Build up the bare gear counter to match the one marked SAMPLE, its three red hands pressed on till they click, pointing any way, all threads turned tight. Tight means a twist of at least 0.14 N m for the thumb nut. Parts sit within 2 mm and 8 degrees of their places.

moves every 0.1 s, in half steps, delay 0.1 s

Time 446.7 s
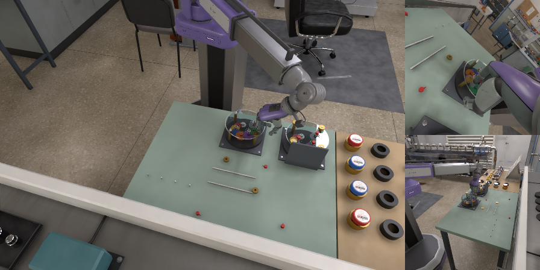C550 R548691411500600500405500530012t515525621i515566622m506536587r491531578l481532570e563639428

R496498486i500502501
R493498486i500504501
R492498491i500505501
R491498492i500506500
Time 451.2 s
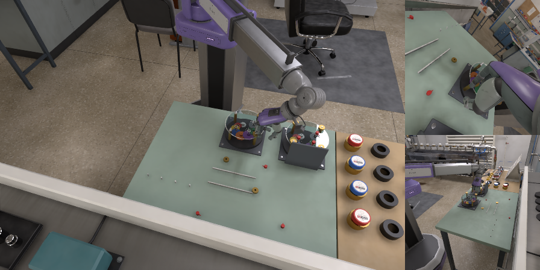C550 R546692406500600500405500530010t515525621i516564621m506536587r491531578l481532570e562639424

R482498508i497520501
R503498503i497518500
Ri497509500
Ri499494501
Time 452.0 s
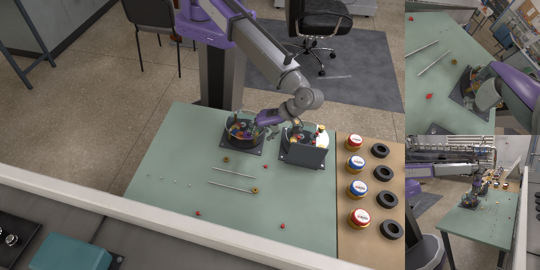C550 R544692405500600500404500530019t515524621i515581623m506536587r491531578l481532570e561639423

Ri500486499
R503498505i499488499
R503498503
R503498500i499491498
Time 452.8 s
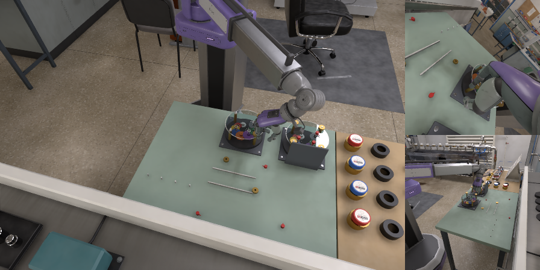C550 R545692404500600500404500530010t515525621i516563622m506536587r491531578l481532570e562639422

R489498509
R488498511i499508501
R488498514i498510501
R488498516i498512501
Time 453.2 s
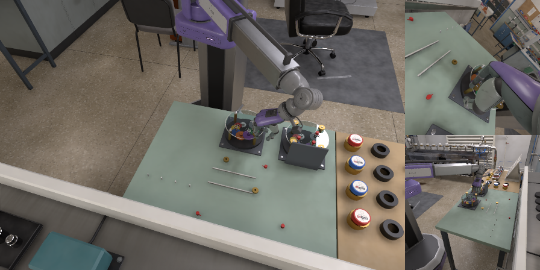C550 R543692405500600500404500529010t515525621i516564622m506536587r491531578l481532570e560639424

R491498519i497513501
R494498522i497513500
R498498520i497508499
R500498516i498502499
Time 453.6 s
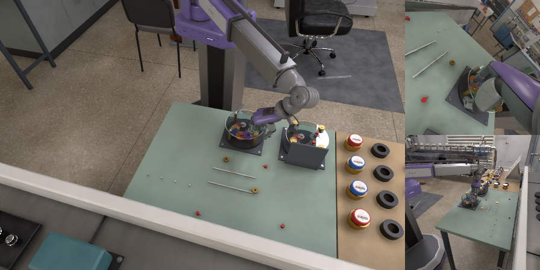C550 R542692408500600500404500529017t515525621i515576623m506536587r491531578l481532570e558639426

R502498513i499499500
R505498512i501495500
R506498511i501494500
R506498511i501494500
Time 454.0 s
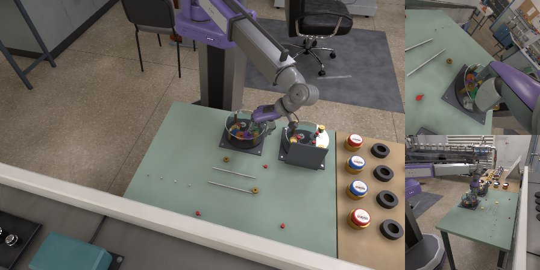C550 R542692410500600500405500530017t515524621i514577623m506536587r491531578l481532570e559639429

R509498508i501494500
R512498505i501494500
R511498502i501493499
R511500499i501492499
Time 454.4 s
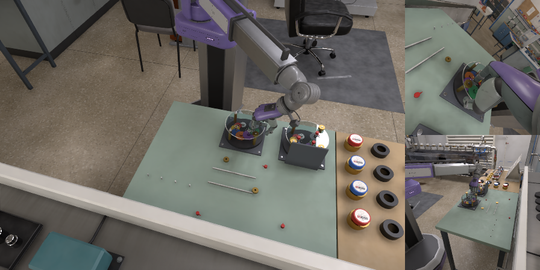C550 R544692412500600500405500530017t515524621i514576623m506536587r491531578l481532570e560639430

R513500498i501491499
R512498492i502491499
R509498489i502490499
R505498486
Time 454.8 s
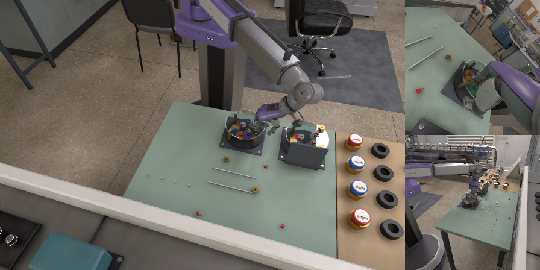C550 R546692412500600500405500530015t515524621i514573623m506536587r491531578l481532570e562639429

R502498486
R498498485i501498500
R496498486i500502501
R495498488i499505501
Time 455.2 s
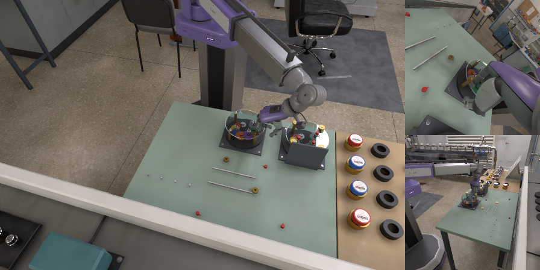C550 R548692409500600500405500530011t515524621i516564622m506536587r491531578l481532570e564639427

R494498489i499507501
R491498492i499507501
R490498494i499508501
R487498497i499509501
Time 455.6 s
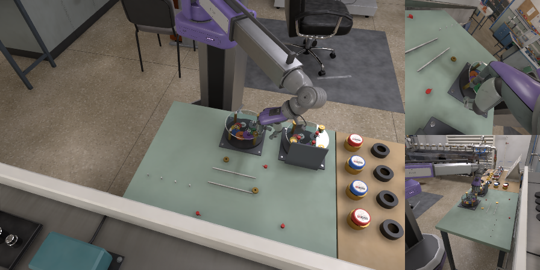C550 R547692407500600500405500530011t515525621i515565622m506536587r491531578l481532570e563639425

R484498497i499511501
R483498498i499513501
R482498503i499515501
R482498508i499517501
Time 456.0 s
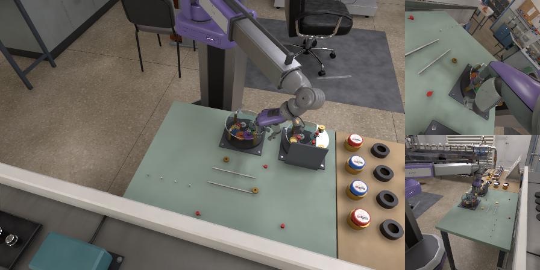C550 R545692405500600500404500530010t515525621i516564622m506536587r491531578l481532570e561639424

R484498512i498517500
R488498516i497517500
R491498516
R495498514i499497500
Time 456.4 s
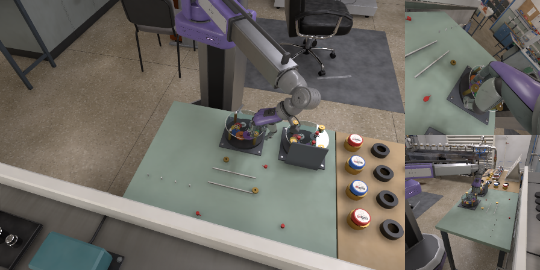C550 R542692406500600500404500530018t515525621i515580623m506536587r491531578l481532570e559639425

R497498513i500491500
R499498513i501490500
R499498513
R505498512i500495500
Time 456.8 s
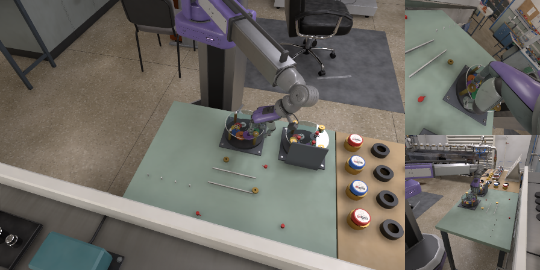C550 R542692409500600500405500530017t515524621i515576623m506536587r491531578l481532570e558639427

R508498512i500494500
R509498511
R509498508i501492499
R513498506
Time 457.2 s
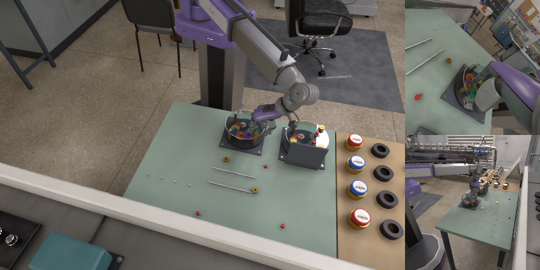C550 R543692411500600500405500530016t515525621i515575623m506536587r491531578l481532570e559639429

R513498503i501492499
R513498501i501491499
R514498496
R514498493i501490499
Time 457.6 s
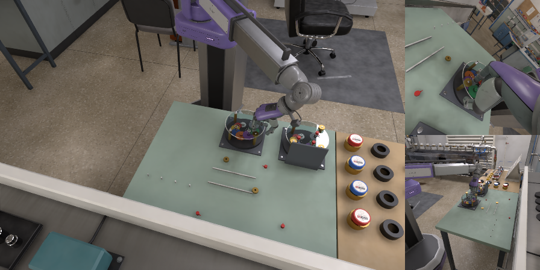C550 R545692412500600500405500530016t515525621i514574623m506536587r491531578l481532570e561639430

R509498489i502490499
R506498487i502490499
R503498484i502491499
R500500484
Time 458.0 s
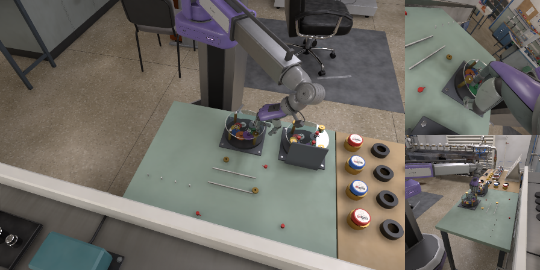C550 R547692411500600500405500530013t515525621i515569622m506536587r491531578l481532570e563639428

R496500480
R496500502500500500500i501495500
Ri501497500
Ri501499500
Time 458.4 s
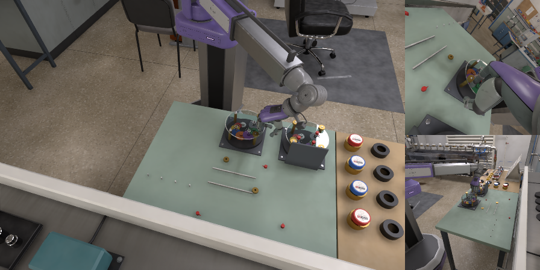C550 R548692410500600500405500531011t515525621i515566622m506536587r491531578l481532570e564639427

Ri499505501
Ri499507501
Ri499508501
R497496503498498499500i499508500
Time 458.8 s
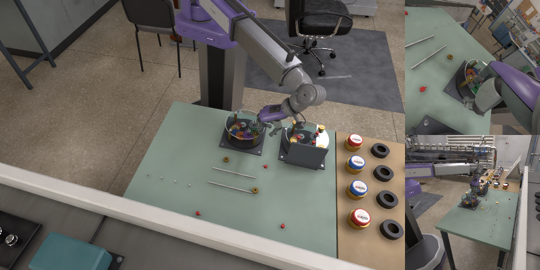C550 R548692410500600501405500531011t515525621i515566623m506536587r491531578l481532570e564639428

R500496506i499508500
R505492507i499508500
R503478505i500507500
R493460499i500503500
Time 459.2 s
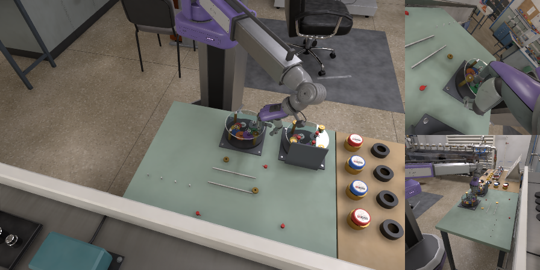C550 R548692411500600500405500530015t515525621i515572623m506536587r491531578l481532570e564639429

R472440489i500498500
R445444478i500496500
R414474464
R391518455
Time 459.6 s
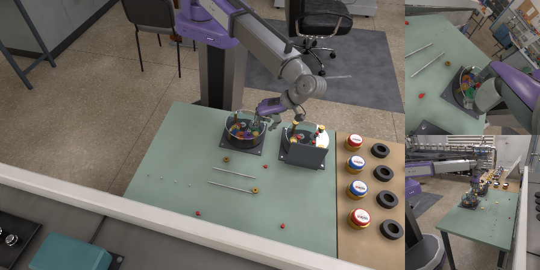C550 R543682409500600500405500530015t515524621i515573623m506536587r491531578l481532570e559630427

R376560450
R381586451
R398596458
R426586469
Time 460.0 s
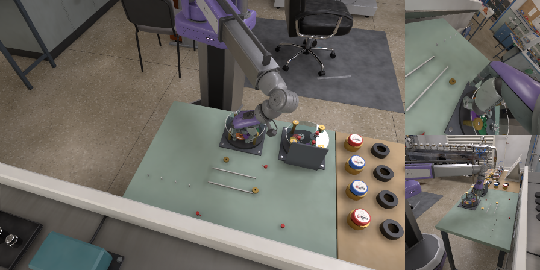C550 R521691399501600500405500530014t515524621i515571623m506536587r491531578l481532570e540638418

R459560486
R483534495
R496512502
hold
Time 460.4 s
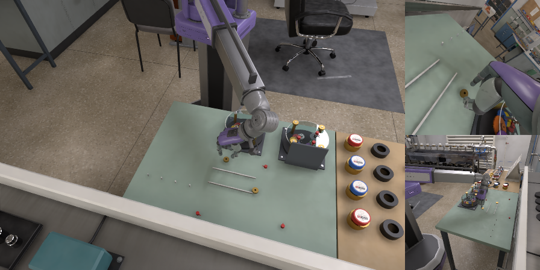C550 R511704395500600500405500530014t515524621i515571623m506536587r491531578l481532570e532650414

hold
R499500502
hold
hold
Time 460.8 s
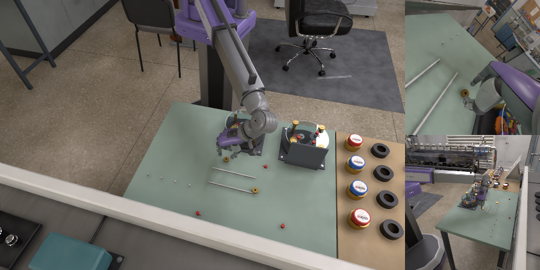C550 R511705395500600500405500530014t515524621i515571623m506536587r491531578l481532570e532651414

R500498503
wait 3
R500504500
R500512500
R499518502
R500520503
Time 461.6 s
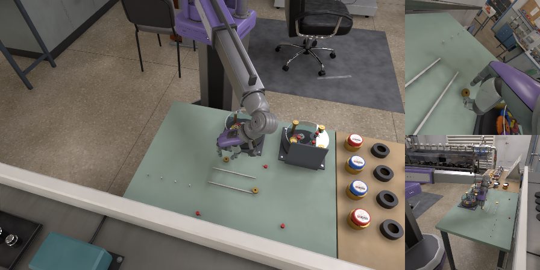C550 R511707395500600500405500530014t515524621i515571623m506536587r491531578l481532570e532652414

R500518503
R500514503
R499506502
hold
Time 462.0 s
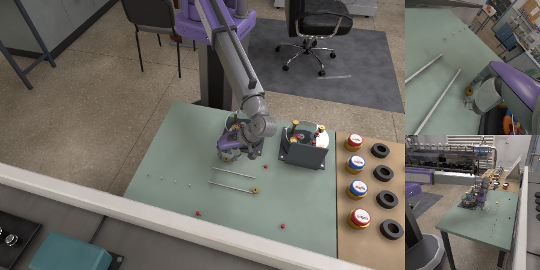C550 R511711395500600500405500530014t515524621i515571623m506536587r491531578l481532570e532655414

hold
hold
Rt501499501
R499496502
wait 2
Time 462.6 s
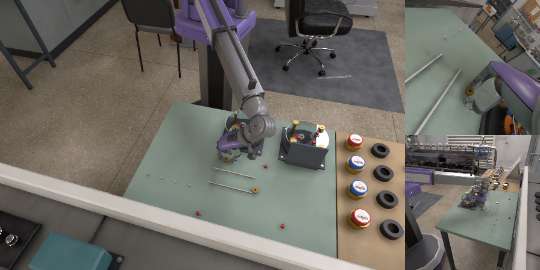C550 R511711395500600500405500530015t515524622i515571623m506536587r491531578l481532570e532655414

R500498503
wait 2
Rt499504500i500495500
Rt499506500i500494500
R499498502i501494500
Rt500506499i501495499
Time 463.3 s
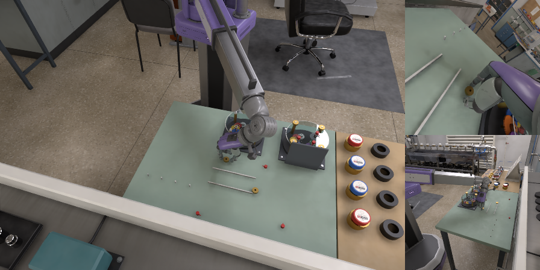C550 R511711395500600500405500530009t515527622i515566623m506536587r491531578l481532570e532655414

Rt501505499i501495499
Rt500505500i500497500
Rt501503499i500499500m500500499r500500499l501500500
Rt501505498i500497500m500498496r500499496l501499497
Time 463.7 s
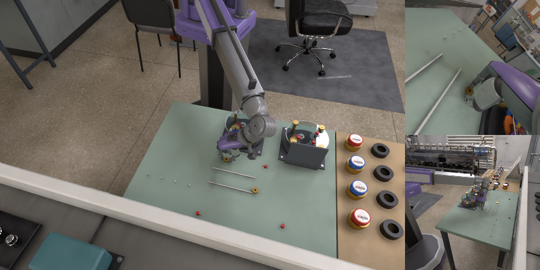C550 R511711395500600500405500530005t515530622i516564622m506536587r491531578l481532570e532655414

Rl502499496
R499496502t500507499i501493499m500498496r500499496
R499494502t500506499m500498496r500499496l502499496
R499490502m500498496r500499496
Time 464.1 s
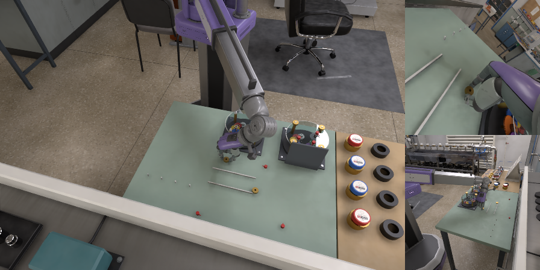C550 R511711395500600500405500530003t515531622i516563622m506534583r492530574l483531566e532655414

R500484503t501507498i501495499m500499496r500499496l501500497
R500472503m500500497r500499496
R500448506
R502420513m500500497r500500497l500500499
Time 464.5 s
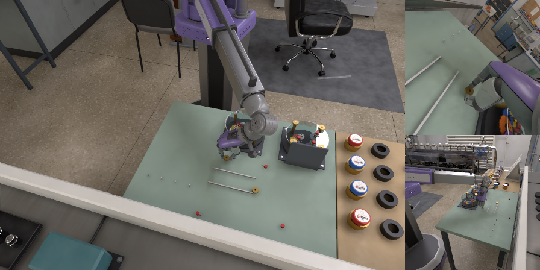C550 R511707395500600500405500530002t515531622i516563622m506533578r492529571l483531562e532653414

R508398536
R517390568
R525402602
R532426624
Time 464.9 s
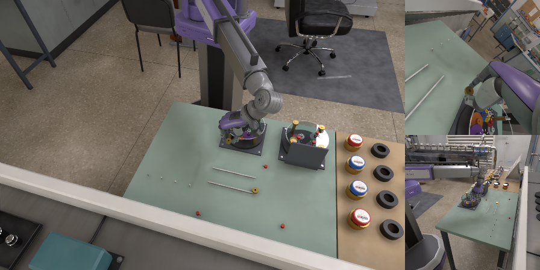C550 R514687404500600500404501530002t515531622i516563622m506533576r492529569l483531561e533637421

R536454635
R536480635
R531502623
R523522598
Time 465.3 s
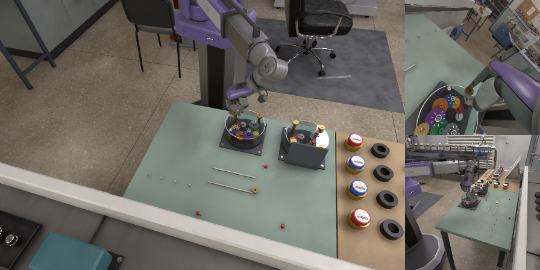C550 R520679430500600499404500530002t515531622i516563622m506533576r492529569l483531561e538628446

R516532564
R509536532
R502526510
hold
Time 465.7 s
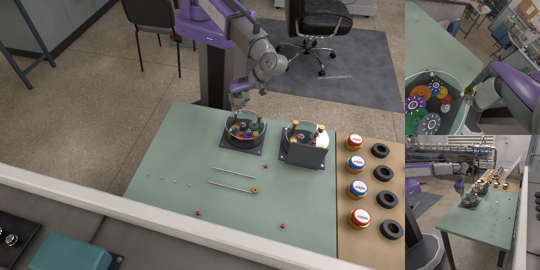C550 R523685441500600499405500530002t515531622i516563622m506533576r492529569l483531561e540633459

R499502502
hold
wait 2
R497504503
R496508505
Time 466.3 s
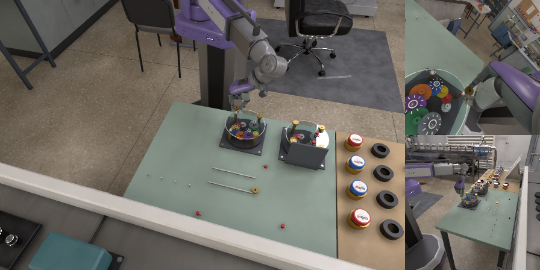C550 R523687441500600500405500530002t515531622i516563622m506533576r492529569l483531561e540634459

R496510505
R497510503
R499510502
R499510502
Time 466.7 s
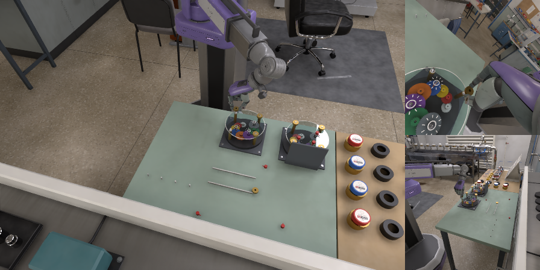C550 R523689441500600500405500530002t515531622i516563622m506533576r492529569l483531561e540636460

R499510502
R499510502
R499506502
R499502502
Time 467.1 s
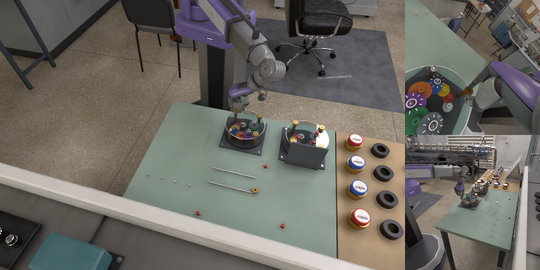C550 R523691441500600500405500530002t515531622i516563622m506533576r492529569l483531561e540638459

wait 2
R499500502t500505499i500497500
R501498498t500501500i500499500
R507496495t500499500i500501500r500500501
R510496495r500500499
R513498498t500498500i500499500r500500499
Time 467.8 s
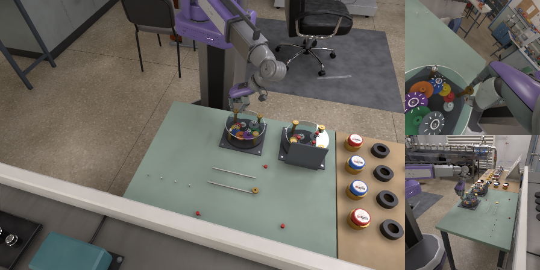C550 R524691440500600500405500530004t515530622i516566623m506533576r492529569l483531561e541638459

R513498503t500498500i500498500r500500499
R513498506t500496500i500499500
R512500508t500494500i500501500m500501503r500501503l500500502
R513500506t500495500m500500506l500500505
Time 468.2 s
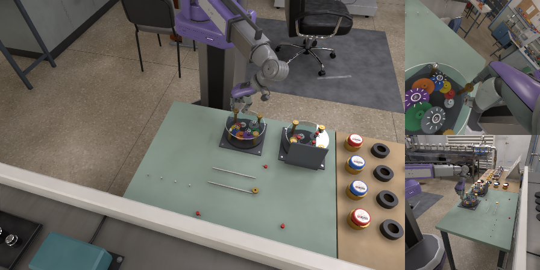C550 R526691441500600500405500530010t515527622i515572623m506533576r492529569l483531561e543638459

R513498506m500500506l500500505
R513498506t500499500i500496499m500501506r499501503l500500505
R513498503i500494499m500501503r499501503
R513500498i500493499m500501503r499501503l500501502
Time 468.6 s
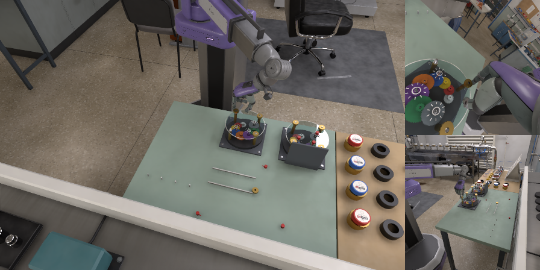C550 R528691442500600500405500530016t515524622i515576623m507534583r492531574l482530566e545638460

R512498495i501492499m500501502r500501503l500501502
R509498492m500501502
R509498489i502490499m500502502l500501502
R506500487i502490500l500501502
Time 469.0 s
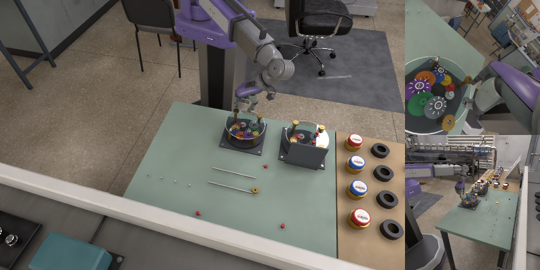C550 R531691442500600500405500530017t515523622i514575623m507535586r491532577l482531569e547638459

R503500484i502490500
R497500482
R495500482
R495498488i500503500
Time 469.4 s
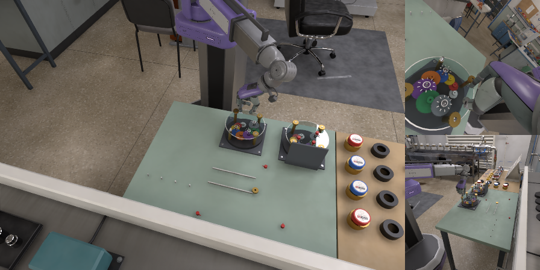C550 R532691439500600500405500530012t515523622i516564622m507536587r491532578l482532570e548638457

R494498492i499506501
R491498492i499507501
R488498492i499507501
R487498494i499509501
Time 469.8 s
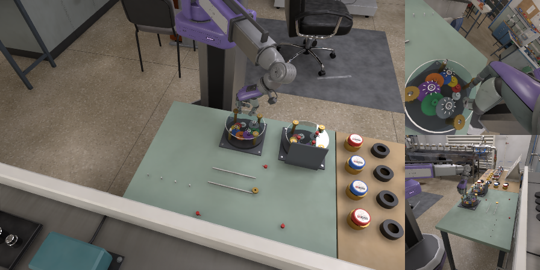C550 R531691436500600500405500530012t515524622i516565623m507536587r491532578l482532570e547638455

R484498497i499510501
R483498501i499512501
R482498505i499514501
R482500508i498515500
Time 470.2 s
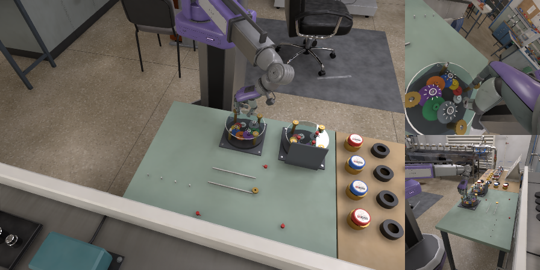C550 R529691435500600500404500530011t515524622i516564622m507536587r491532578l482532570e545638454

R485500511i497516500
R488500516i497517500
R493498517i497513499
R495498514i498502499
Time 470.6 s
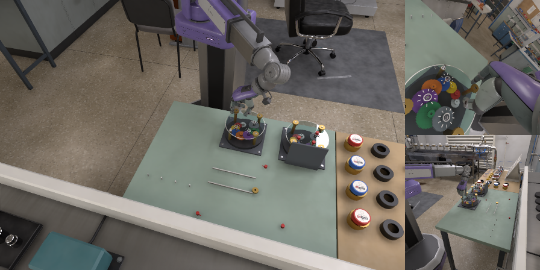C550 R526691437500600500405500530019t515524622i514579623m507536587r491532578l482532570e543638455

R498498511i500493500
R499500513i501491501
R501498514i501492501
R504498514
